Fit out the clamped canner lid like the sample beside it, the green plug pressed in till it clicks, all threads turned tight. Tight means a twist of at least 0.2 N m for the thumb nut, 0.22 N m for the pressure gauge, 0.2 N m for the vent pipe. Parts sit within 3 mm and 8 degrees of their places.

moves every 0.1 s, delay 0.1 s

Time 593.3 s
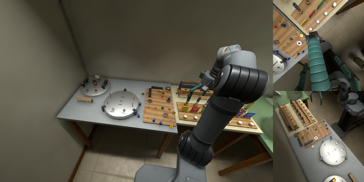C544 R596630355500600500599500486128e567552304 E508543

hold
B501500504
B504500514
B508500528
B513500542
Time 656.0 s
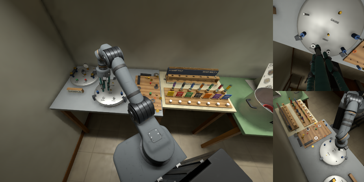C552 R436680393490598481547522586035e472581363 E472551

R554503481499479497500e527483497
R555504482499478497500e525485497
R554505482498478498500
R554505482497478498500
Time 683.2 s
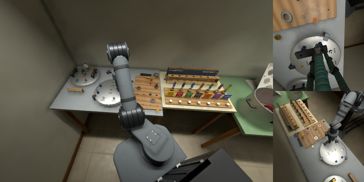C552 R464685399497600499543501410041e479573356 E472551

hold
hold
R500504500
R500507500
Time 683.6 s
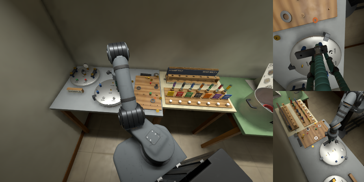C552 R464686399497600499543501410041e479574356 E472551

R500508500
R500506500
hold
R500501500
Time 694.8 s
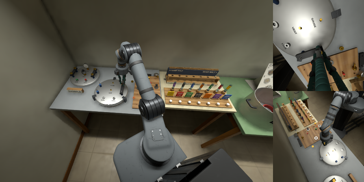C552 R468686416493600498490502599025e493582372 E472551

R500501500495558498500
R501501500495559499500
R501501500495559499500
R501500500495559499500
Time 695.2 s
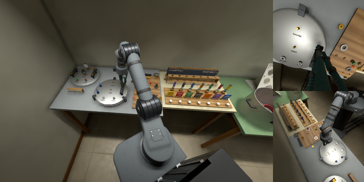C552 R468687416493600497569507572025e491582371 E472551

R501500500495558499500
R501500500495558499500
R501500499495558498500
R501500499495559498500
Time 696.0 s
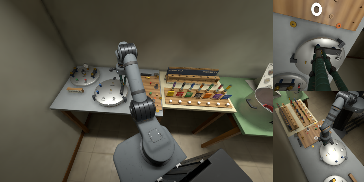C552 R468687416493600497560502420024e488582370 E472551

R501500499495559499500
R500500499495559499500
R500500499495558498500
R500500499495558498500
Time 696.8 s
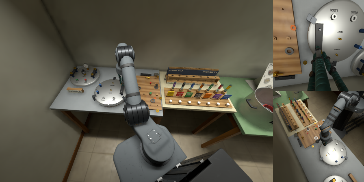C552 R468687416493600497412492453024e485584368 E472551

hold
hold
hold
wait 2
R500500498
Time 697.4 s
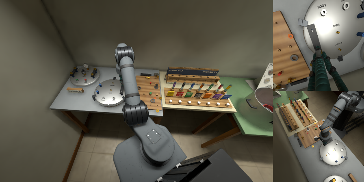C552 R468687416493600497408492462024e485585368 E472551

hold
hold
R500500498499500500510
R500500498499500500509
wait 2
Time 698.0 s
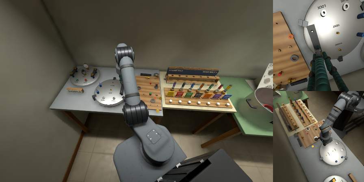C552 R468687416493600496408492463034e485585368 E472551

R500500501501496500500
R500500500502477501500
R499500500503456501500
R500500500504446501500
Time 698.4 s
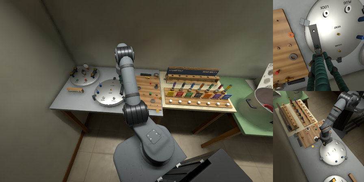C552 R468687416493600496414492450034e485584368 E472551

R500500500504445501500
R500499500504444501500
R500499500503444501500
R500500500503444501500
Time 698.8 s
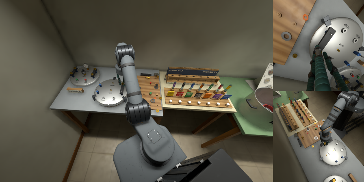C552 R468687416495600497487497401034e486583369 E472551

R500500501503444501500
R500500501503444501500
R500500500503444501500
R500500500503444501500
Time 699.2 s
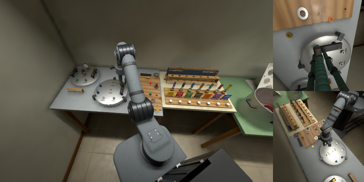C552 R468687416496600498565501424034e487582370 E472551

R500500500502444501500
R500500500502444500500
R500500500502445500500
R499500500502444501500
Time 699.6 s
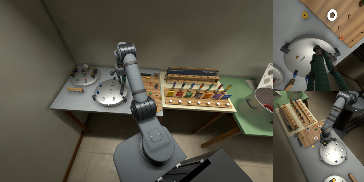C552 R468687416497600498600503497034e488582370 E472551

R500499500502444501500
R500500500502444500500
R500500500501444500500
R500500500501444500500
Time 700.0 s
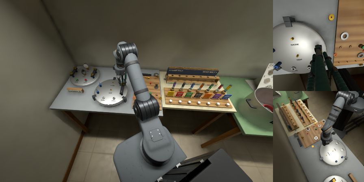C552 R468687416498600499569502572034e489582370 E472551

R501500501501444500500
R500500500501444500500
R499500500501444500500
R500500500501444500500
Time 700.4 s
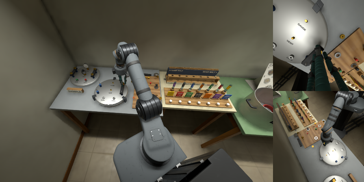C552 R468687416499600499504501600034e490582370 E472551

R500500500501444499500
R500500500500445499500
R500500500500448499481
R500500500500467500500
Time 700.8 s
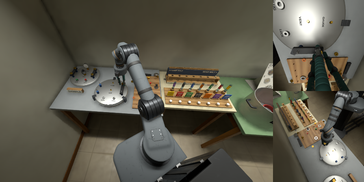C552 R468687416500600499429501570034e490583370 E472551

hold
hold
R499500500500500500500
hold
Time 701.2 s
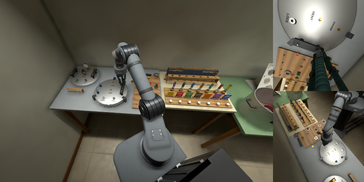C552 R468687416500600499412501547025e490583370 E472551

R499500500500504500500
R499500500500524500500
R499500500500546500500
R499500500500556500500
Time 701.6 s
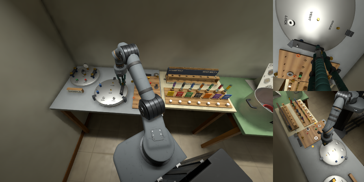C552 R468687416500600499425501566024e490583370 E472551

R499500500500558500500
R500500500500559500500
R500500500500559500500
R500500500500558499500
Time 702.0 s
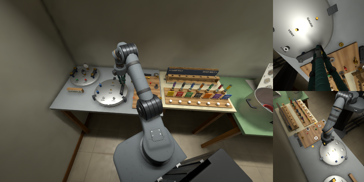C552 R468687416500600499501501600024e489582370 E472551

R500500500500558499500
R500500500500558500500
R500500500500559500500
R500500500500559499500
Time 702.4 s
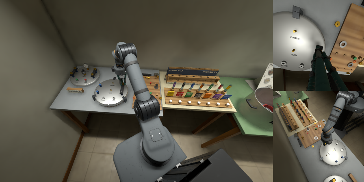C552 R468687416500600499577501564024e487582370 E472551

R500500499500559499500
R500500499500558499500
R500500499500558499500
R500500499500558499500
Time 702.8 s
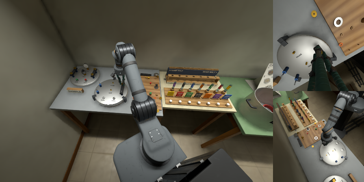C552 R468687416500600499598500483024e485582369 E472551

R500500499500558499500
R500500499500558499500
R500500499500558499500
R500500499500559499500
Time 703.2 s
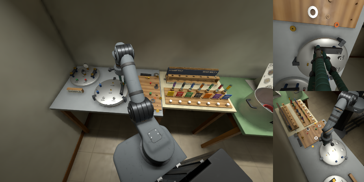C552 R468687416500600500551500414024e484582368 E472551

R500500498500558499500
R500500498500559499500
R500500498500559499500
R500500499500558499500
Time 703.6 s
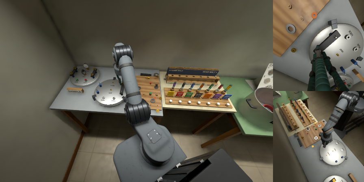C552 R468687416500600500467500405024e482583367 E472551

R499500499500558499500
R499500499500559500500
R499500499500555500500
R499500499499535500500
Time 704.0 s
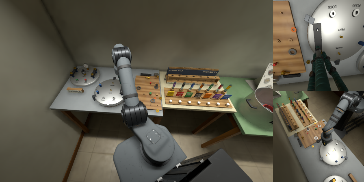C552 R468687416500600500412500453024e481584366 E472551

hold
hold
R499500499500500500500
hold
hold
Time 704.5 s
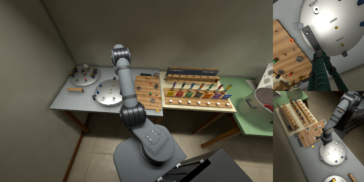C552 R468687416500600500401500483024e480585365 E472551

R499500499500500500510
R499500499499500500509
hold
hold
R501500501501496500500
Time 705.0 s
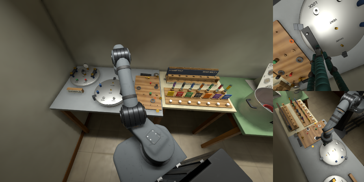C552 R467687416500600499401500483033e480585366 E472551

R501500501501475500500
R500499500500453500500
R500500500499443500500
R501500501500441500500
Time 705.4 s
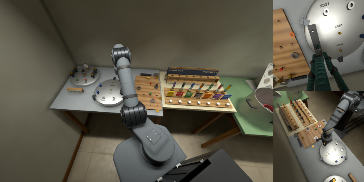C552 R468687416500600500414500450033e481584366 E472551

R501500500500440500500
R500500499500441500500
R499500500500441501500
R500500500499440501500
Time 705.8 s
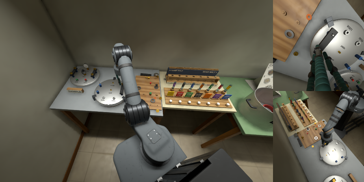C552 R468687416501600500483500401033e482583367 E472551

R500500500499441500500
R500500500500441500500
R500500500500441500500
R500500500500441500500
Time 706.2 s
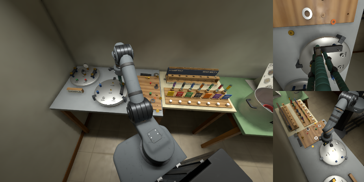C552 R468687416501600500565500424033e484582368 E472551

R500500501499441501500
R500500501499441501500
R500500500500441500500
R500500500500440500500
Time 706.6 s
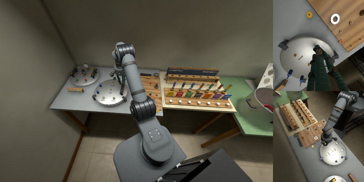C552 R468687416500600500599500512033e486582369 E472551

R500499500499441500500
R501500500499441500500
R500500500500441501500
R500500500500441501500
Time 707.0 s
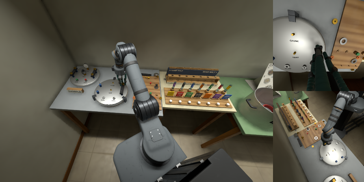C552 R468687416501600500563500578033e487582370 E472551

R500500500500441500500
R500500500500441500500
R500500500499440500500
R500500500499440500500
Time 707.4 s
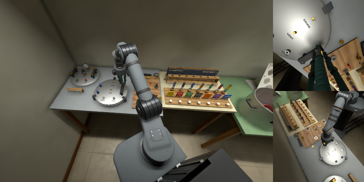C552 R468687416500600500481500598033e489582370 E472551

R500500500500441500500
R500500500500445500481
R500500500500465500500
R500501500500487500500
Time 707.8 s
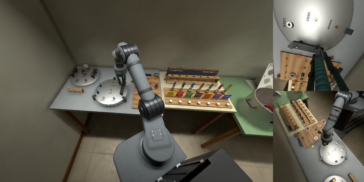C552 R468687416500600500410501543029e490583370 E472551

hold
hold
hold
R500500499500504500500
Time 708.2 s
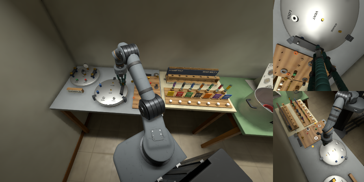C552 R468687416500600500408500539025e490583370 E472551

R500500499500524500500
R500500499500546500500
R500500499500556500500
R500500499500559500500
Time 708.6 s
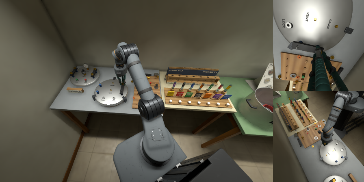C552 R468687416500600500434500575024e490583370 E472551

R500500499500559500500
R500500499500559500500
R500500499500559500500
R500500500500558500500
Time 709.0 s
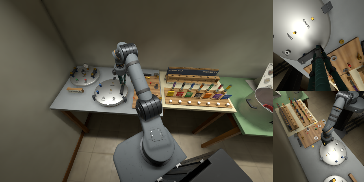C552 R468687416500600500514500599024e488582370 E472551

R500500500500558500500
R500500500500558499500
R500500500500558499500
R500500500500558500500
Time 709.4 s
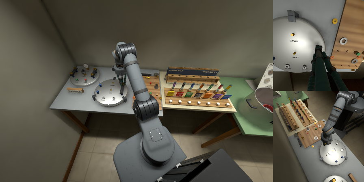C552 R468687416500600499578500562024e487582370 E472551

R500500500500558500500
R500500500500559500500
R500500500500559499500
R500500500500558499500
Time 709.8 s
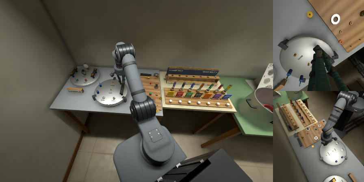C552 R468687416500600499595500470024e485582369 E472551

R500500500501558499500
R500500500501559499500
R501500500500559499500
R501500500500558500500
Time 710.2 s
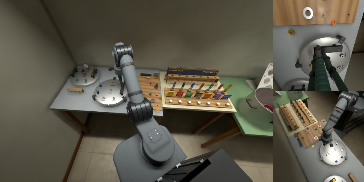C552 R468687416500600499539499408024e483583368 E472551

R501500499500558499500
R501500499500558499500
R501500499500559499500
R501500499500559499500
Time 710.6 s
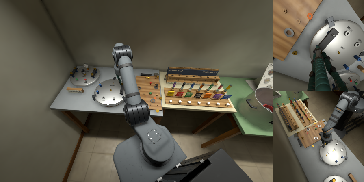C552 R468687416500600500456499410024e482584367 E472551

R501500499500559499500
R501500499500555499500
R501500499500534499500
R501500499500512499500
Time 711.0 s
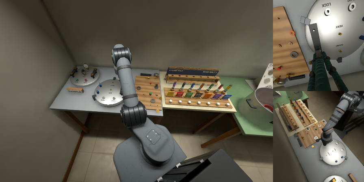C552 R468687416500600500407500464024e481585366 E472551

hold
hold
R501500499500500499510
R501500499500500499509
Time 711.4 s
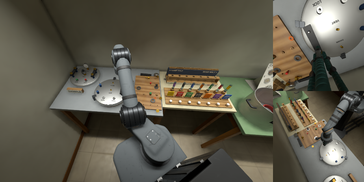C552 R468687416500600500403500474025e481585365 E472551

R500500499
R499500500500499500500
R499500500500495500500
R500500500500476500500
